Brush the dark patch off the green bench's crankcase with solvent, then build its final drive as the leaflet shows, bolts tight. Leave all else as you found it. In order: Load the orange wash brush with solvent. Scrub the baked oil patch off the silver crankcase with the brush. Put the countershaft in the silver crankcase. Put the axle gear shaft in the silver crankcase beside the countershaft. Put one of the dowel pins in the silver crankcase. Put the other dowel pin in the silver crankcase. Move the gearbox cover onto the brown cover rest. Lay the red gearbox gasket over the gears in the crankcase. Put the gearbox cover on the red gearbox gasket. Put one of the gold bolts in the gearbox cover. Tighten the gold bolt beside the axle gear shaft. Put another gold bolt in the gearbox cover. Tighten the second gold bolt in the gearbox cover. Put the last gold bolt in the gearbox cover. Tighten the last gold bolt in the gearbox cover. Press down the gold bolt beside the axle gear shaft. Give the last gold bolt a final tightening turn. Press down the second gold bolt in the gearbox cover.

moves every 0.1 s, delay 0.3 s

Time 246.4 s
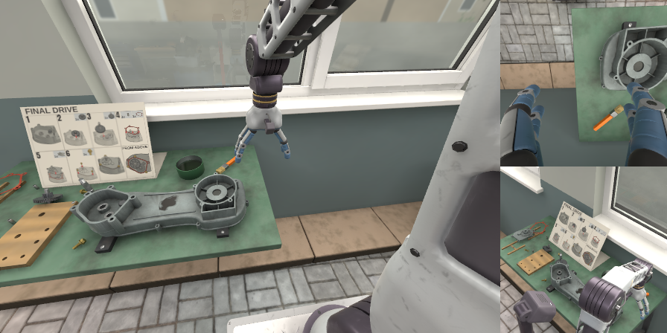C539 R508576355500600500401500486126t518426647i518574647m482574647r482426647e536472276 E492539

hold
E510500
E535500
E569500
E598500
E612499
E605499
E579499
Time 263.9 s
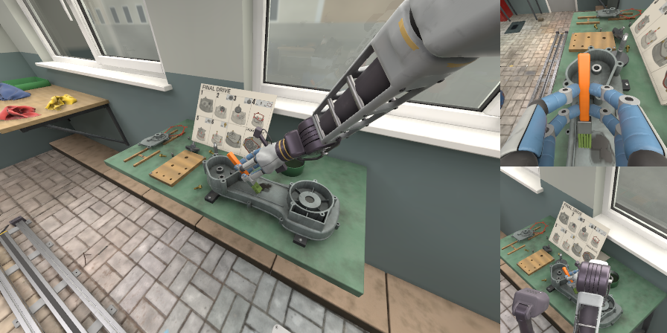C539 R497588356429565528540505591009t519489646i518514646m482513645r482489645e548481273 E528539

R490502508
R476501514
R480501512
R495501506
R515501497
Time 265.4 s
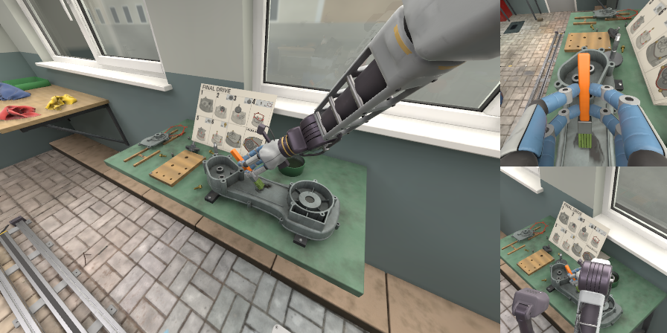C539 R499588361429565528540505591009t519489646i518514646m482514645r482489645e549482276 E529539

R504501502
R484502511
R474501515
R484501510
R502501503
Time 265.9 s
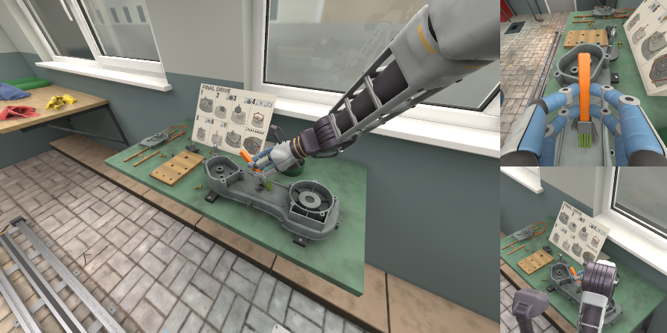C539 R504588361429564528541505591009t519489646i518514646m482514645r482489645e551482276 E528539

R520501495
R529502491
R519501495
R500502503
R482502511
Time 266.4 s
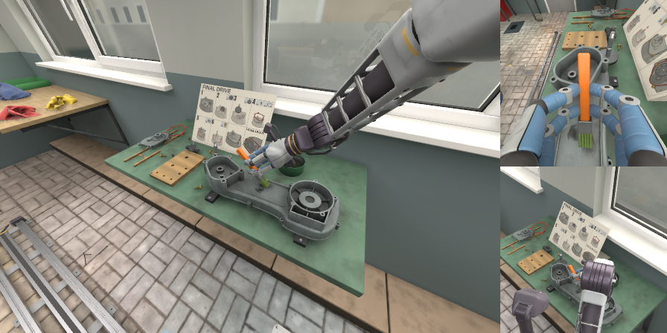C539 R507588361429564528541505591009t519489646i518514646m482514645r482489645e553482276 E529539

R474501515
R484501510
R502501502
R521501495
R530502490
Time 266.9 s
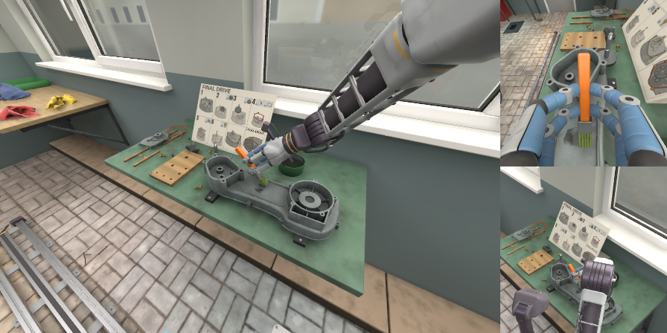C539 R501588365429565528540505591009t519489646i518514646m482514645r482489645e550484279 E529539

R524503492
hold
hold
hold
R496501503
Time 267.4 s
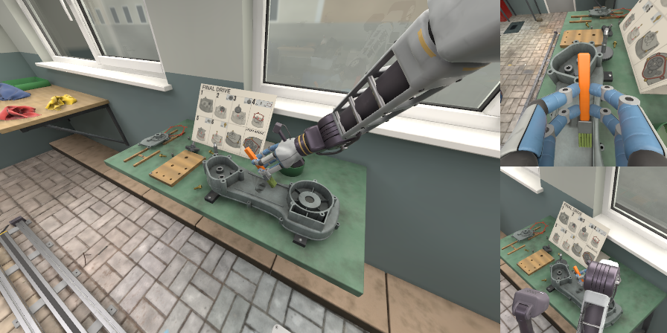C539 R510588363429564528540505591009t519489646i518514646m482514645r482489645e554483277 E529539

R491501506
R480501512
R474501514
R488501503
R510501489
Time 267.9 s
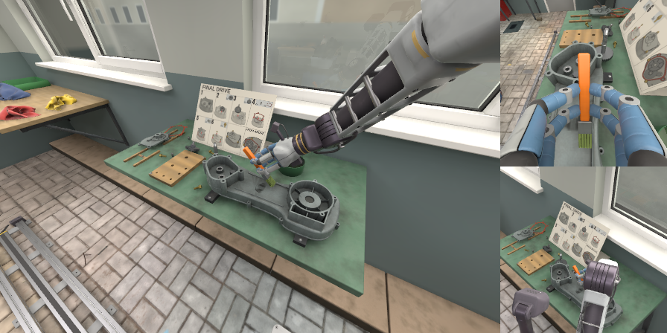C539 R508588364429565528541505591009t519489646i518514646m482514645r482489645e553483278 E529539

R522501482
R520502483
R500502495
R478502509
R469501515
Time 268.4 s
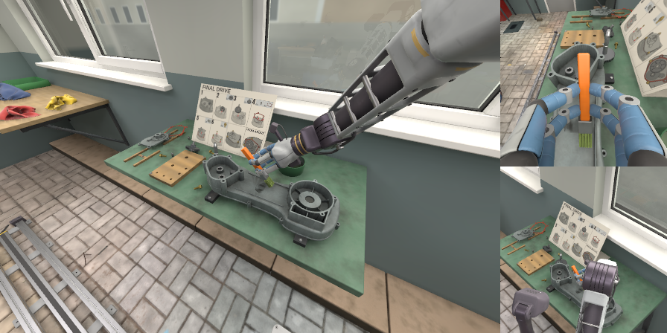C539 R509588362429564528540505591009t519489646i518514646m482514645r482489645e553483277 E529539

R475501513
R496501499
R518501485
R526501479r500539473
R521501484r500540471
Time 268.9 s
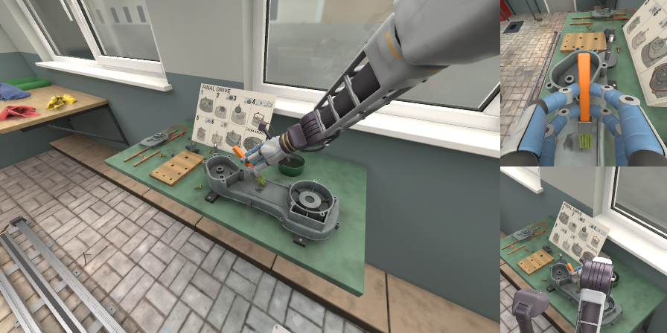C539 R500588366429565528540505591009t519489646i518514646m482514645r482489645e549484279 E529539

R498502497
R478502510
R471501514
R478501510
R499500497
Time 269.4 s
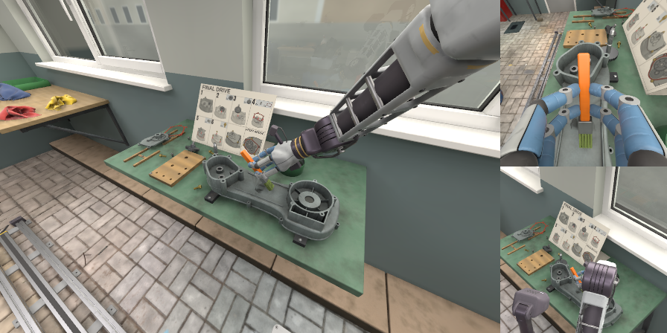C539 R504588361429564528540505591009t519489646i518514646m482514645r482489645e551482276 E529539

R518500484
R524501481
R517502486
R496502498
R477502511
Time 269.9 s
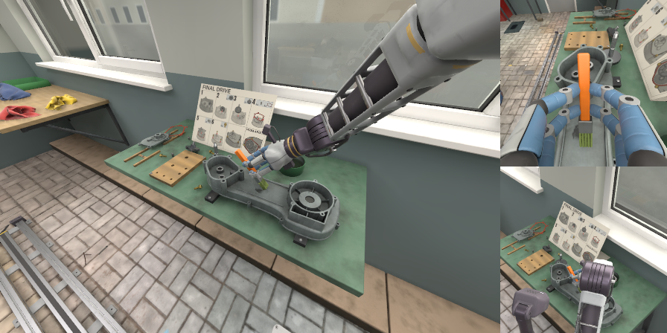C539 R504588359429564528540505591009t519489646i518514646m482514645r482489645e551482275 E529539

R472501514
R480500508
R501500495
R519501484
R523501482500500501500
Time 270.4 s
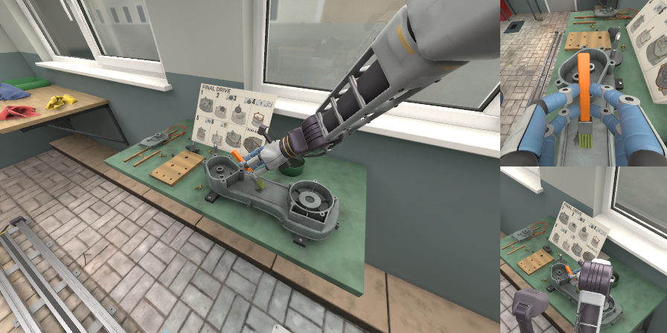C539 R499588360429565528540505591009t519489646i518514646m482514645r482489645e549482275 E529539

R514501487
R494502500
R477501511
R474501513
R483500507
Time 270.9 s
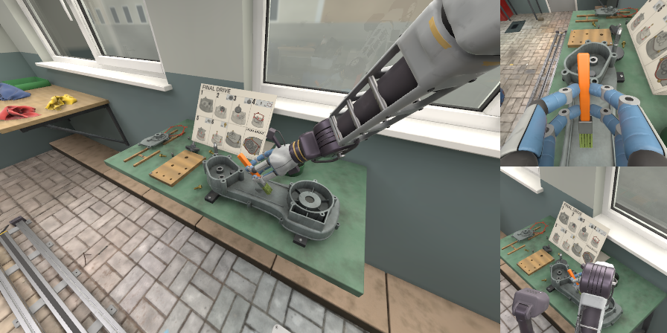C539 R505588354429564528540505591009t519489646i518514646m482514645r482489645e552480272 E529539

R503500494m500459473r500540473
R519500484
R520501483
R509501490
R490501503
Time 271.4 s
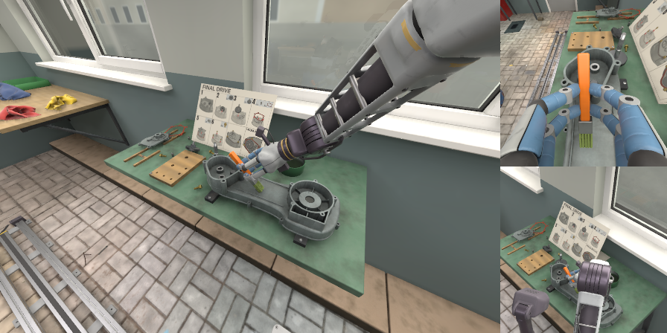C539 R501588355429565528540505591009t519489646i518514646m482514645r482489645e550480272 E529539

R476502512
R479501510
R491500504
hold
hold
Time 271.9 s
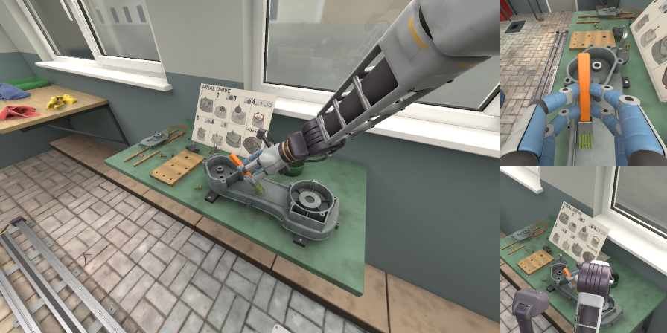C539 R497588356429565528540505591009t519489646i518514646m482514645r482489645e548480273 E529539

R500501501
R503501502
R516501497
R528501492
R522503494
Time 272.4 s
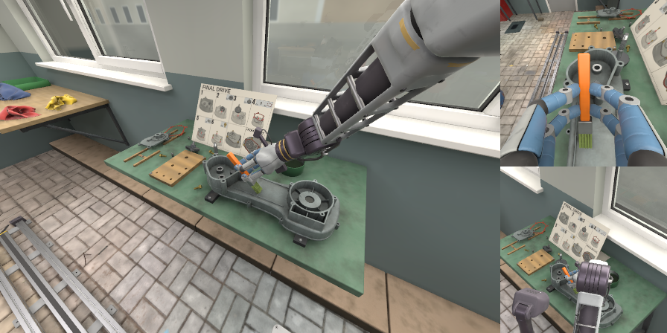C539 R497588356429565528540505591009t519489646i518514646m482514645r482489645e548480273 E529539

R505502502
R484501511
R474500515
R482501511
R500500503
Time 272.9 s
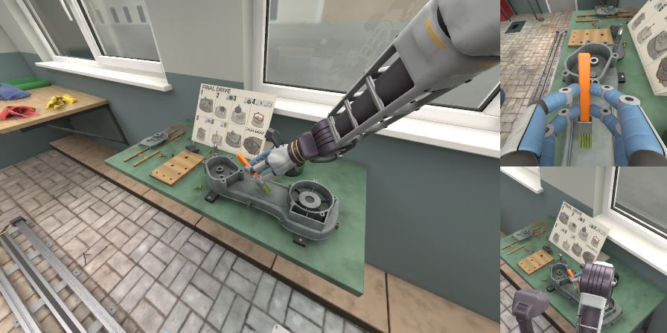C539 R502588356429565528540505591009t519489646i518514646m482514645r482489645e550480273 E528539

R519500496
R529501491
R520504495m500459472r500541471
R501501503
R482502512
